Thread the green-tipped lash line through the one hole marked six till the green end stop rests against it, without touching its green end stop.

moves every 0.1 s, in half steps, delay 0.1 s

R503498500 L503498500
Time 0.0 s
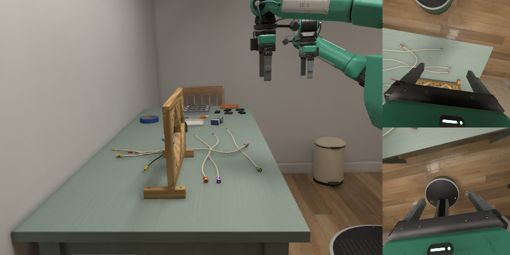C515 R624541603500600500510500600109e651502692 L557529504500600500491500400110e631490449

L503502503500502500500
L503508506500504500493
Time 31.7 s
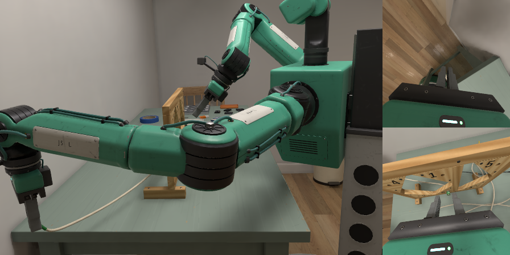C515 R500558514437577506508500600030e560479594 L415589400500600500443500582005e505546381

L500502596
L500504602e470486526
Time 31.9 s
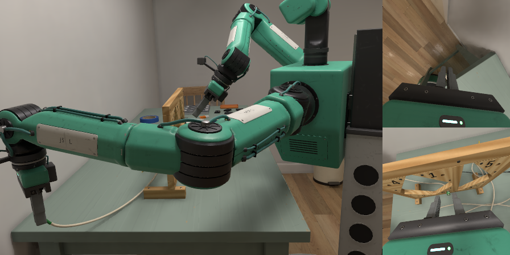C515 R500558514437577506508500600030e560479594 L415589407500600500443500582005e504546381

L500504605e467484529
L502504603e464484532
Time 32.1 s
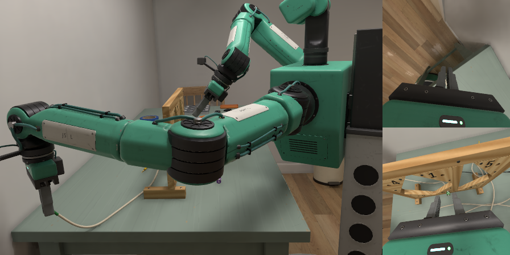C515 R500558514437577506509500600030e560478593 L414590420500600499443501582005e499543385

L500508605e460486537
L500512605e456488541
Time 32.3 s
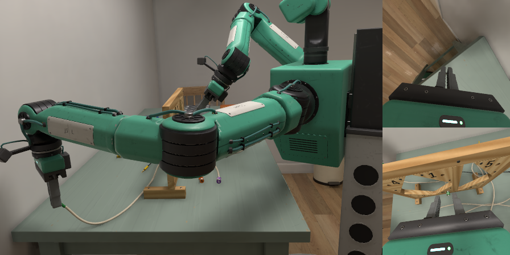C515 R500558514437577506508500600030e560478593 L414590428500600499443501582005e497543387

L500524602e456490544
L502534595e460492542
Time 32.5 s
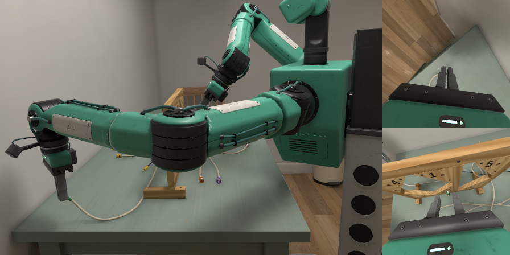C515 R500558514437577506508500600030e560479593 L414592440500600499443501582005e493541391

L503540585
L501540575
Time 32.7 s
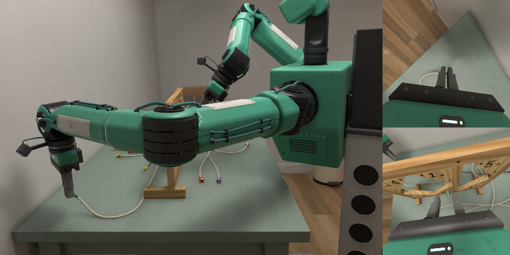C515 R500558514437577506508500600030e560479593 L414597452501600499443501582005e487540397

L500530555
L501518537
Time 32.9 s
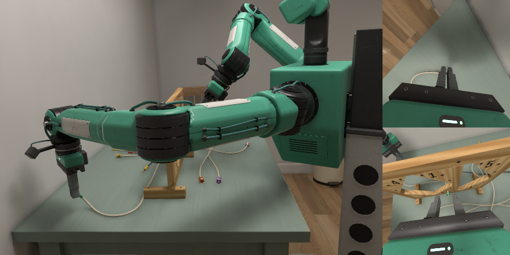C515 R500558514437577506508500600030e560479593 L414600458500600499443501582005e485540399

L503506517
L503500506
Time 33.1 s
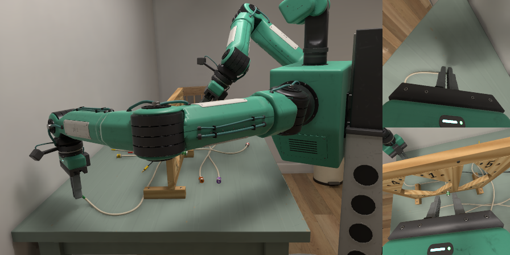C515 R500558514437577506508500600030e560479593 L413603462501600500443501582005e483540401

hold
hold
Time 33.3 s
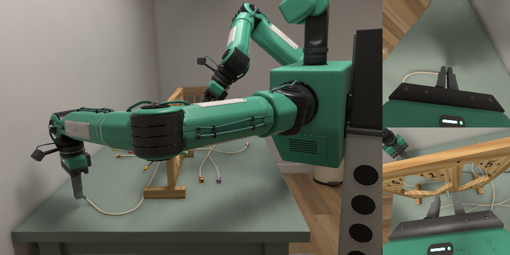C515 R500558514437577506508500600030e560479593 L413603463500600500443500582005e483541402

hold
L503496500500500500530
hold
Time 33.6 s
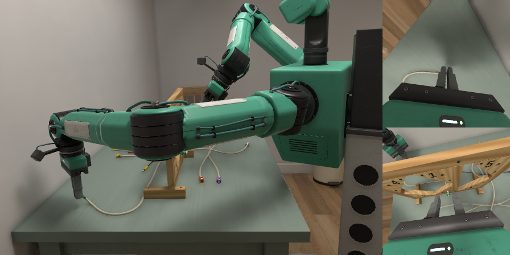C515 R500558514437577506508500600030e560479593 L413603463500600500443500582009e483541402

hold
L503498500
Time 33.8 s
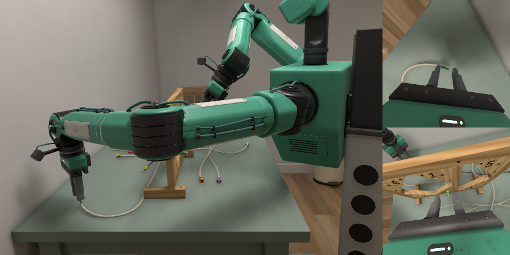C515 R500558514437577506508500600030e560479593 L413603463500600500443500582035e483541402

L503492500
L500482497
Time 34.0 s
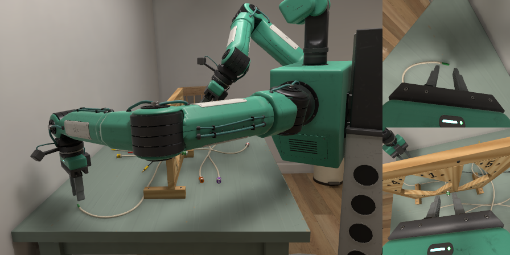C515 R500558514437577506508500600030e560479593 L413603463501600500443500582035e483541401

L496462496
L493442493
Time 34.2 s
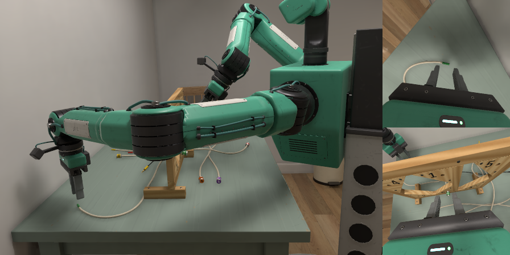C515 R500558514437577506508500600030e560479593 L413600462500600500443500582035e483540401

L490424490
L487414488e496474510
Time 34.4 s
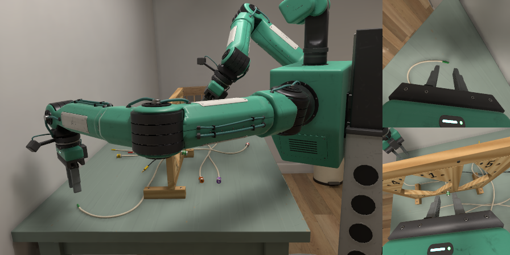C515 R500558514437577506508500600030e560479593 L412595462500600500443500582035e483539401

L486412489
L487418491
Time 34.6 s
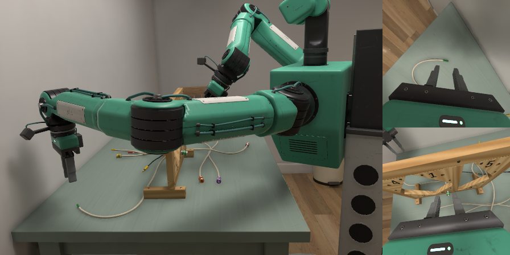C515 R500558514437577506508500600030e560479593 L410585460500600500443500582035e483537402

L491436492
L496454493
